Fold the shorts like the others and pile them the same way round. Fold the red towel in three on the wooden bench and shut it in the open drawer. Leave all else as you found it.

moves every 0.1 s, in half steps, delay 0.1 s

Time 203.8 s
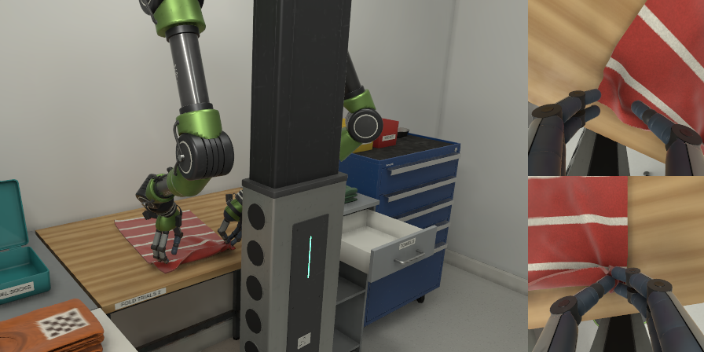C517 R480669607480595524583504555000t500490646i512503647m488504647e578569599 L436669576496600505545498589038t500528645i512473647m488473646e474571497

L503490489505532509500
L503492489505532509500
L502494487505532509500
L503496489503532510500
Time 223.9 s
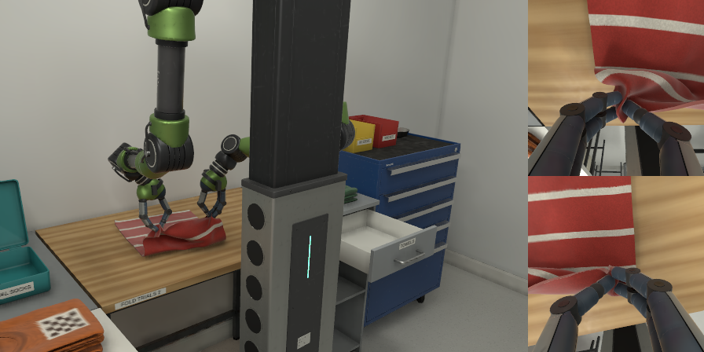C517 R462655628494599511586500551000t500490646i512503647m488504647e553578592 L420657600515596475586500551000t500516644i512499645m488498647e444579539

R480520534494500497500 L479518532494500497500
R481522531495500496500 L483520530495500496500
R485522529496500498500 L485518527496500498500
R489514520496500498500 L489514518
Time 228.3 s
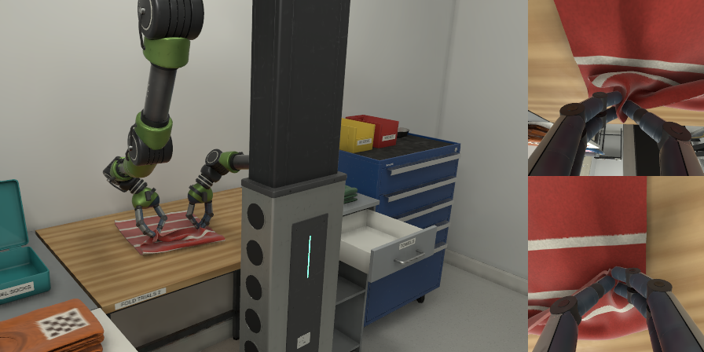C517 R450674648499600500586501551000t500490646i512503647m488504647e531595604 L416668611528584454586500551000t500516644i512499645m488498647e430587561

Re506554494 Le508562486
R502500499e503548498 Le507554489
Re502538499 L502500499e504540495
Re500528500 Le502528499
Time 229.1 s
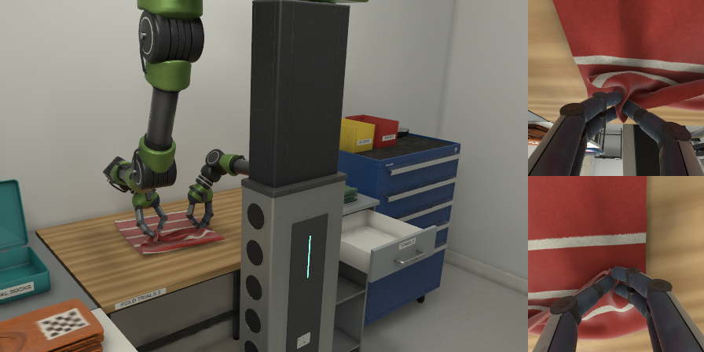C517 R450674648499600500586500551000t500490646i512503647m488504647e533605603 L416668611528584454586500551000t500516644i512499645m488498647e432598558

hold
Rt500523488i500483491m500482490
Rt500511494i500496496m500494495
Rt500493499i500512500m500512499
Rt500485500i500520500m500517499
Rt500483501i500520500m500520500
Ri500513500m500513501
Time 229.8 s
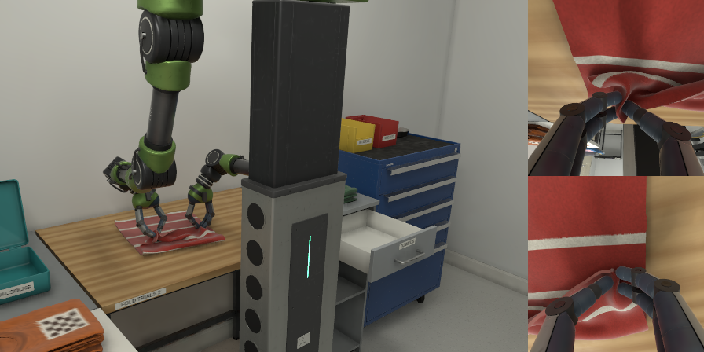C517 R450674648499600500586500551017t500481645i512516647m488515646e533605603 L416668611528584454586500551000t500516644i512499645m488498647e432598558

Rt500496500i500505500m500506500
Rm500501500
Rt500501500
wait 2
R502500499
R502498499
R502494499
R502488499
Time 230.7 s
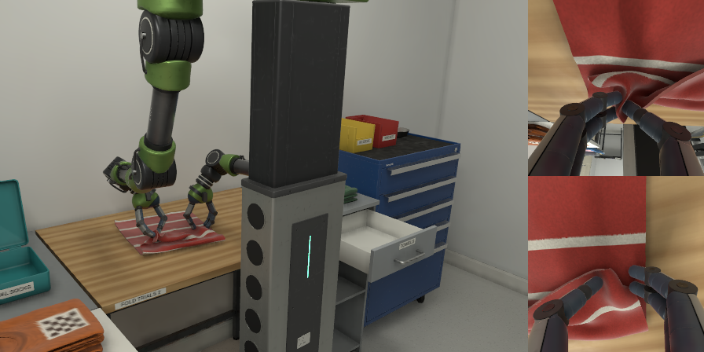C517 R450674648499600500586500551033t500475646i512524646m488524646e533605603 L416668611528584454586500551000t500516644i512499645m488498647e432598558

R501480497
R501478497
hold
hold
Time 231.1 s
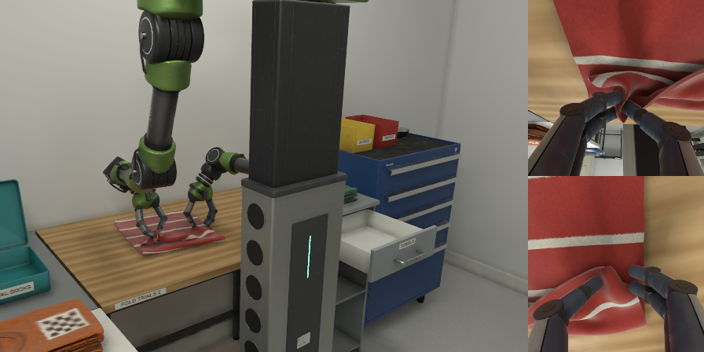C517 R450671648499600500586500551033t500475646i512524646m488524646e533605603 L416668611528584454586500551000t500516644i512499645m488498647e432598558

R500496500
hold
hold
hold
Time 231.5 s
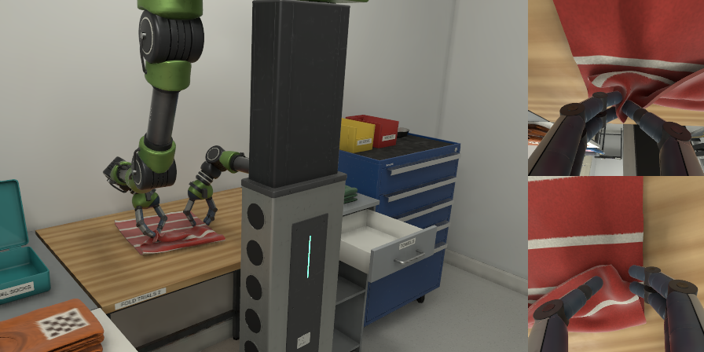C517 R450671648499600500586500551033t500475646i512524646m488524646e533605603 L416668611528584454586500551000t500516644i512499645m488498647e432598558

R505482493504498502500
R508466486509496504500
R509454476513494506500
R510452469518492508500
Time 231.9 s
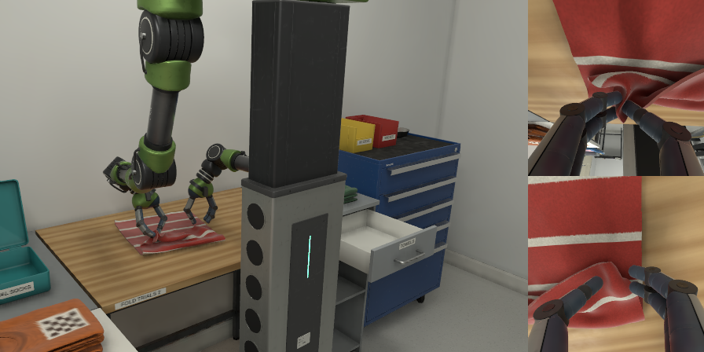C517 R451667646497600504585500553033t500475646i512524646m488524646e536605601 L416668611528584454586500551000t500516644i512499645m488498647e432598558

R510456460522488510500
R507462452527484510500
R506468446527480510500
R503474441527480510500
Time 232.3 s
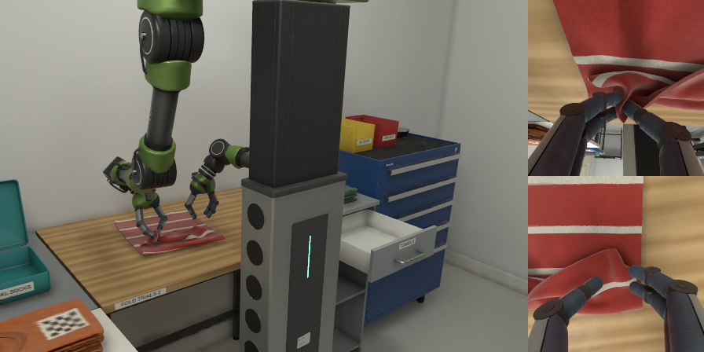C517 R452660640491598517581497559033t500475646i512524646m488524646e545604595 L416668611528584454586500551000t500516644i512499645m488498647e432598558

R500482440525480511500
R498488444522484510500
R498492460516488507500
hold
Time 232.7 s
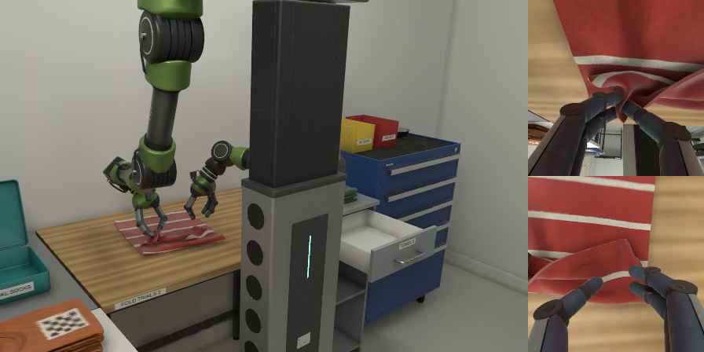C517 R451658631484595528575493566033t500475646i512524646m488524646e553603594 L416668611528584454586500551000t500516644i512499645m488498647e432598559

R502498492
hold
hold
hold
hold
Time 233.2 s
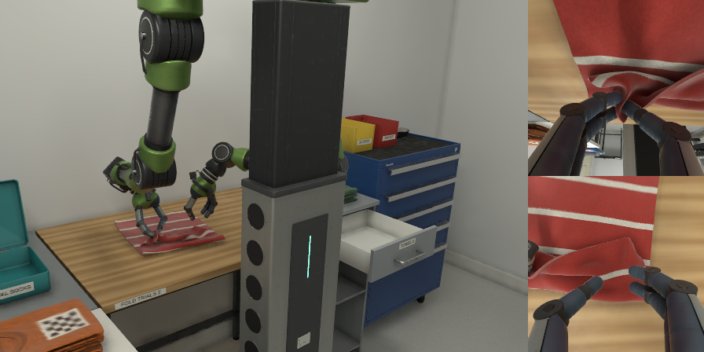C517 R452657630483594529574493567033t500475646i512524646m488524646e554603594 L416668611528584454586500551000t500516644i512499645m488498647e432598559

R497500483504496500500t500505500i500495500m500496500
R493500467509490500500
R487502452513486499500t500505500i500495500m500496500
R484502447516482500500t500505500i500495500m500496500
R482504444519480501500t500505500i500495500m500496500
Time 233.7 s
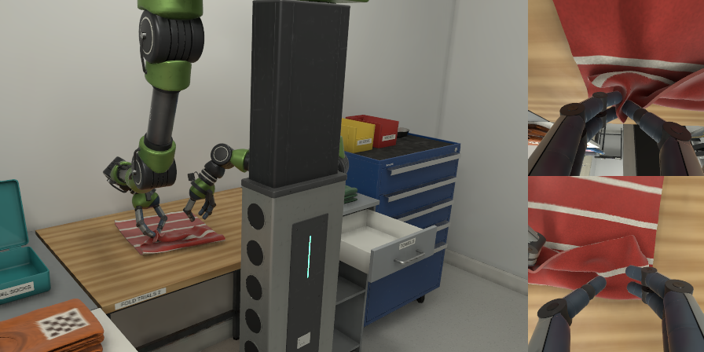C517 R450658626482593533571489570023t500480646i512519646m488520646e556603596 L416668611528584454586500551000t500516644i512499645m488498647e432598559

R479506443519480501500t500505500i500495500m500496500
R475508443521478500500t500505500i500495500m500496500
R471510445521478500500t500505500i500495500m500496500
R466510448521476500500t500505500i500495500m500496500
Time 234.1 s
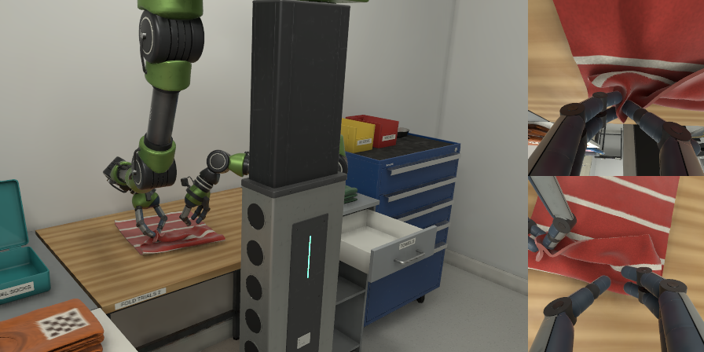C517 R446659617477588541562481576012t500486646i512514647m488516646e555603600 L416668611528584454586500551000t500516644i512499645m488498647e432598559

R462514450521476500500t500505500i500495500m500496500
R455516454521478500500t500505500i500495500m500495500
R450520457518482499500t500505500i500495500m500495500
R446526462517484497500i500495500m500495500
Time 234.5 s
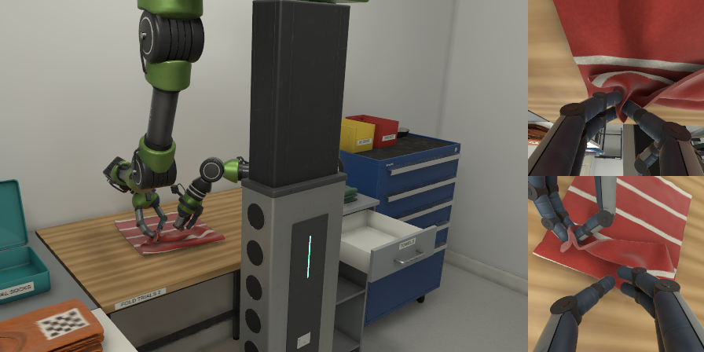C517 R440661609472583548552471580000t500492646i512508647m488511646e549604603 L416668611528584454586500551000t500516644i512499645m488498647e432598559

R446530466517484497500m500495500
R449534471515484498500i500499500m500499500
R456534479514486497500t500507497i500495498m500496498
R465536488511490499500t500512494i500490495m500492496
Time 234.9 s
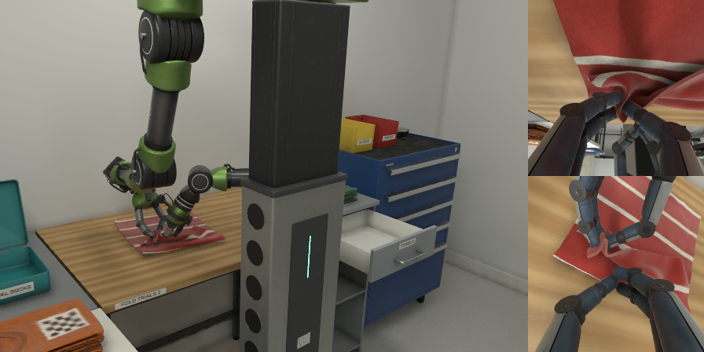C517 R431666604469579553544463581000t500494646i512505647m488506647e540605602 L416668611528584454586500551000t500516644i512499645m488498647e432598559

R472538495506492499500t500518489i500485492m500487493
R479538503t500513492i500488494m500490495
R485538506502498499500t500507496i500493497m500495498
R490526506t500500501i500498500m500500501
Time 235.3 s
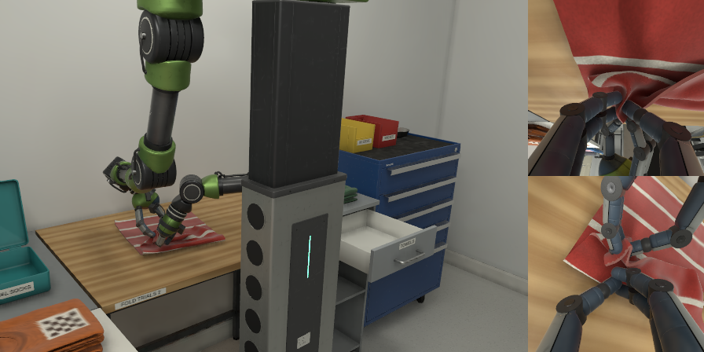C517 R426672604467577555541459582000t500499643i512503646m488504645e535605601 L416668611528584454586500551000t500516644i512499645m488498647e432598558

Rt500499501i500499500m500501501
Rt500508496i500493497m500495498
R502500499t500517490i500486492m500488493
Rt500521488i500483491m500485492
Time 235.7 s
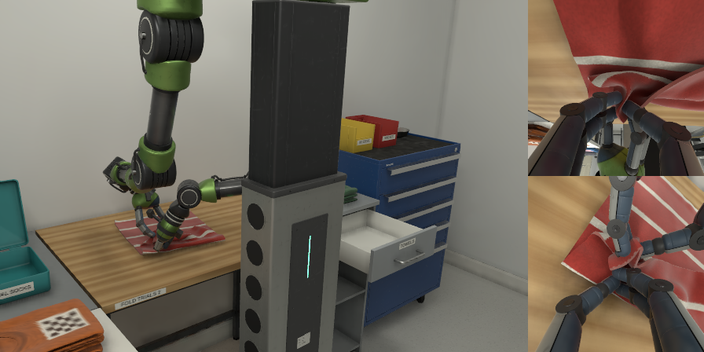C517 R425675604468577555541459581000t500498644i512503646m488505646e533605601 L416668611528584454586500551000t500516644i512499645m488498647e432598558

Rt500519489
hold
Rt500516490
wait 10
R500502500
R501506502
R499508503
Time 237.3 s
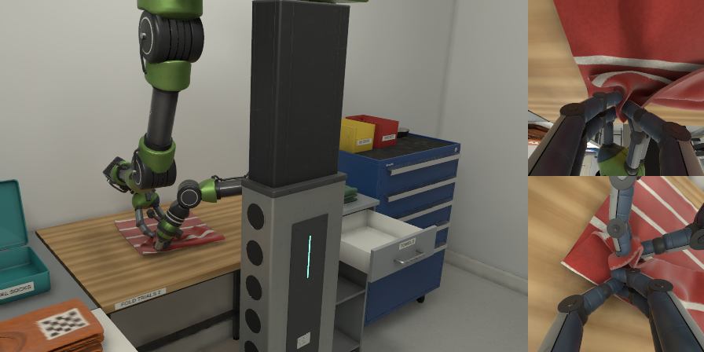C517 R425675604467577555541459581000t500501643i512502646m488504645e533605601 L416668611528584454586500551000t500516644i512499645m488498647e432598559

R499510503
R498508504
R498508505
hold
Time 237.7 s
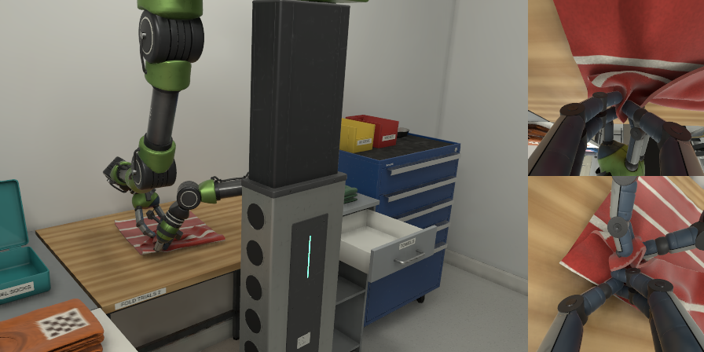C517 R425676605468577555541459581000t500501643i512502646m488504644e533605601 L416668611528584454586500551000t500516644i512499645m488498647e432598559

R501506502
hold
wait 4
L500498500499500498500
L498498504
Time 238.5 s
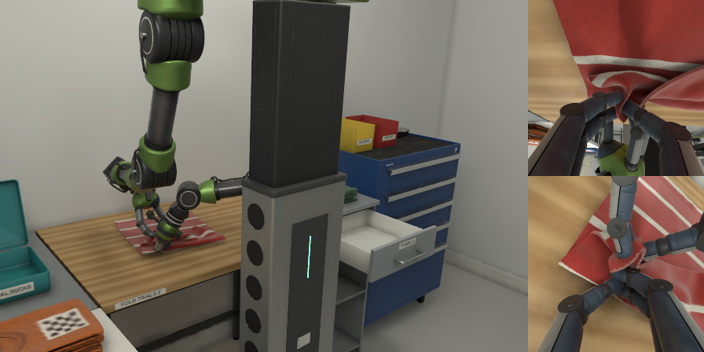C517 R425676605468577555541459581000t500501643i512502646m488503644e532605601 L416668611528584454586500551000t500516644i512499645m488498647e432598559

L495496507497502499500
L493496511497502499500
L491496512496500498500
L491498512496500498500
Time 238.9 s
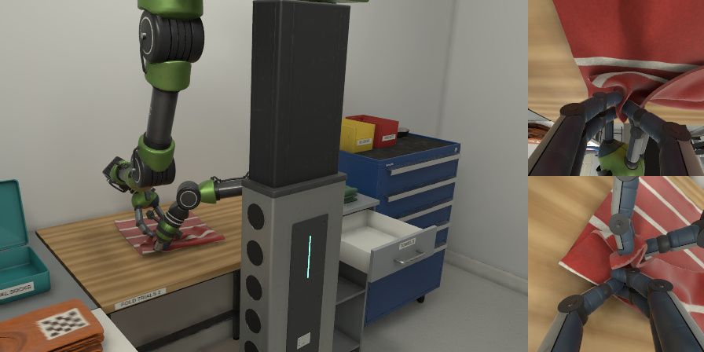C517 R425676605468577555541458581000t500501643i512502646m488504644e532605601 L415667612528583452586500551000t500516644i512499645m488498647e430597562

L491498512
L491498512497500499500
L493500511497500499500
L491500512497500499500
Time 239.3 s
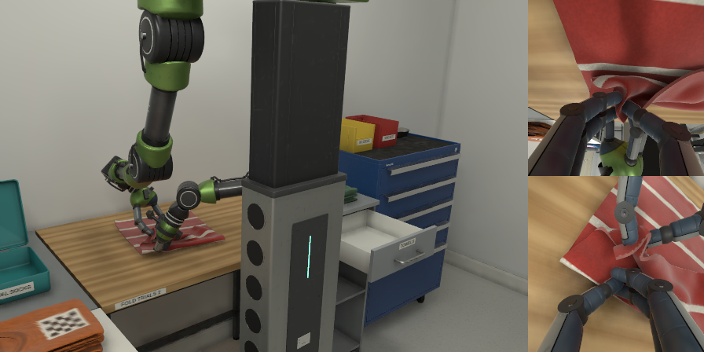C517 R425676605468577555541459581000t500501643i512502646m488504644e532605601 L414667614529582451586500551000t500516644i512499645m488498647e428595564

L491500512
L491500512499500498500
L491498512499500498500
L492500509
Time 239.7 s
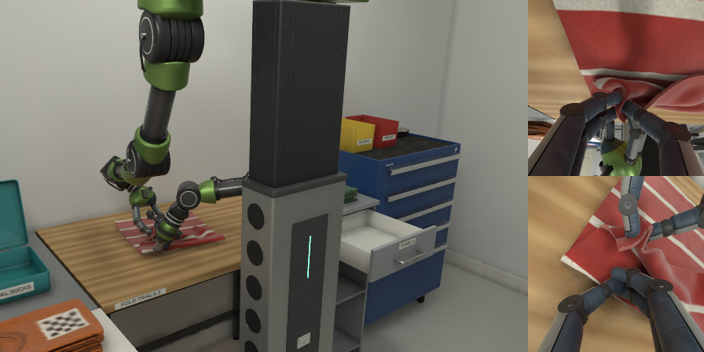C517 R425676605468577555541459581000t500501643i512502646m488504644e533605601 L412667616530581450586500551000t500516644i512499645m488498647e425592568

L492500509
L492502509
L492504509
L491504512500500500500
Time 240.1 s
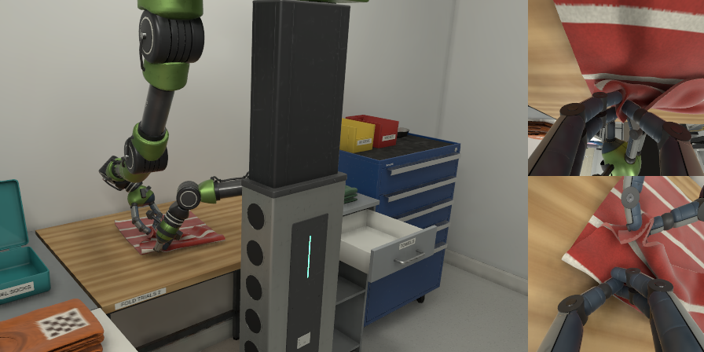C517 R425676605468577555541458581000t500501643i512502646m488504644e533605601 L410668618530581449586500551000t500516644i512499645m488498647e423590571

L492506509
L492506509
L492506509
L493506508
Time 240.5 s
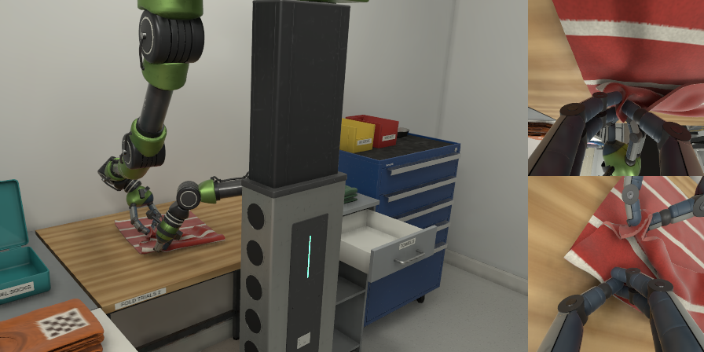C517 R425676605468577555541458581000t500501643i512502646m488504644e533605601 L409669620530580449586500551000t500515644i512499645m488498647e421588574

L494504506
hold
hold
hold
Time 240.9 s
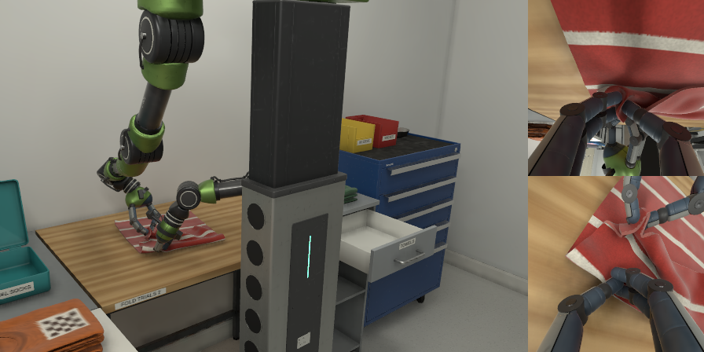C517 R425676605468577555541458581000t500501643i512502646m488504644e533605601 L408670621530580449586500551000t500515644i512499645m488498647e419586576

hold
L500500500
L496500500
L492500502499498503500
L489502501
L488502500499496503500
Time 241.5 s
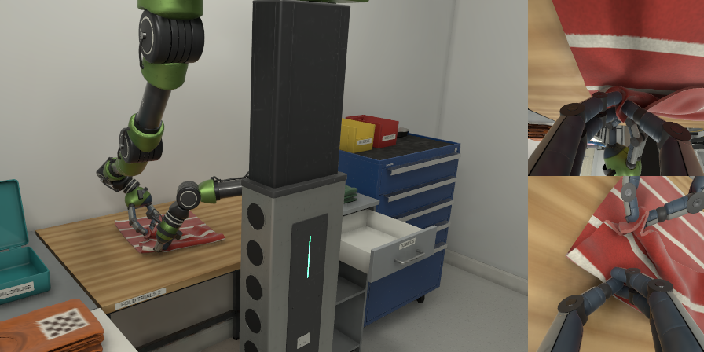C517 R425676605468577555541458581000t500501643i512502646m488504644e533605601 L407670621530581449586500551000t500515644i512499645m488498647e418585577

L487502501499496503500
L487504501499496503500
L487504501500496504500
L487504501503496505500
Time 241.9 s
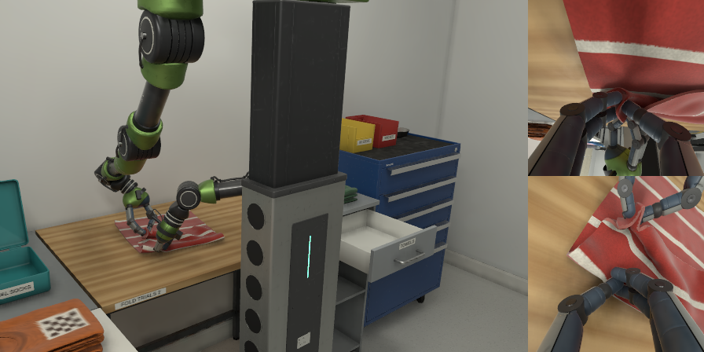C517 R424676605468577555541458581000t500501643i512502646m488504644e533605601 L405671621530581449585502553000t500515644i512499645m488499647e416583579

L488506500503496505500
L489508501503496505500
L489508501502496503500
R501508502 L492506502502496503500
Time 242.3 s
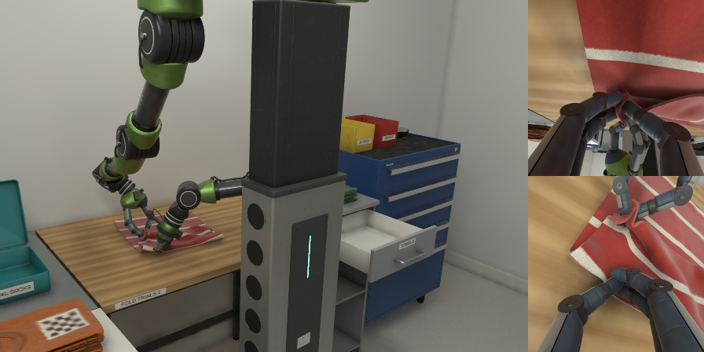C517 R424676605467577555541458581000t500501643i512502646m488504644e532605601 L403672621529582451584503555000t500515644i512499645m488499647e416583578

hold
R502506499
hold
hold
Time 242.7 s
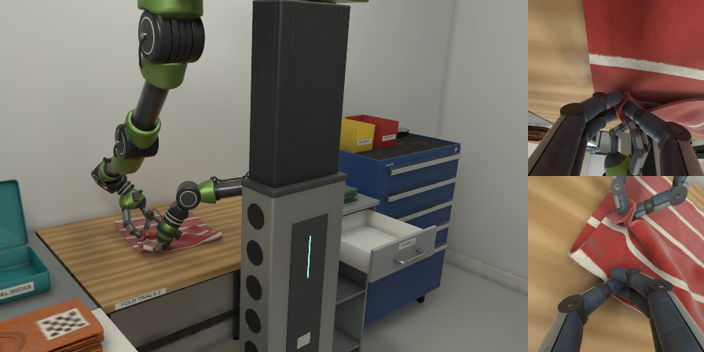C517 R424676605467577555541458581000t500501643i512502646m488504644e532605601 L402673622529583452583504556000t500515644i512499645m488499647e416583578

R503508501 L498502501507500505500
L497504499514500508500t500483493i500510494m500513492
L497506499520500511500t500491497i500499498m500501497
L496504500524500514500t500499501i500489501m500489500
